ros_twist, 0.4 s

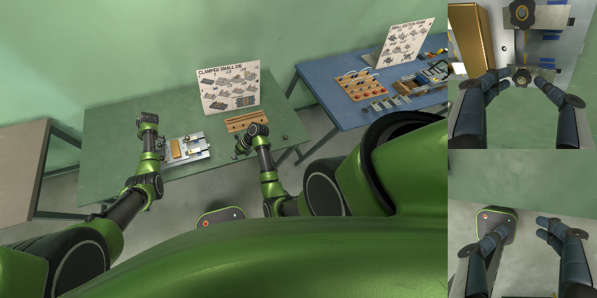R 423 -204 105, 6 -3 -100, 28 -96 5, 45, tips 0 -32 146, 12 30 147, -12 30 147. L 619 252 101, 0 -14 -99, 3 99 -14, 38, tips 0 28 145, 12 -27 147, -12 -28 147. Base. Camera 95 -15 957, 42 -11 -90, -25 -97 0

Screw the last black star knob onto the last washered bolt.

right_twist: {linear: {x: 0.038, y: -0.161, z: -0.004}, angular: {x: -0.54, y: -0.51, z: 1.70}}
right_gripper: {position: 0.045}
right_thumb: {thumb_x: 0.000, thumb_y: 0.000, thumb_z: 0.000}
right_index: {index_x: 0.000, index_y: 0.000, index_z: 0.000}
right_middle: {middle_x: 0.000, middle_y: 0.000, middle_z: 0.000}
left_twist: {linear: {x: -0.059, y: 0.093, z: 0.115}, angular: {x: 0.14, y: -0.01, z: -0.30}}
left_gripper: {position: 0.042}
left_thumb: {thumb_x: 0.000, thumb_y: -0.003, thumb_z: -0.001}
left_index: {index_x: 0.000, index_y: 0.000, index_z: 0.000}
left_middle: {middle_x: 0.000, middle_y: 0.000, middle_z: 0.000}
cmd_vel: {linear: {x: 0.000, y: 0.000}, angular: {z: 0.000}}
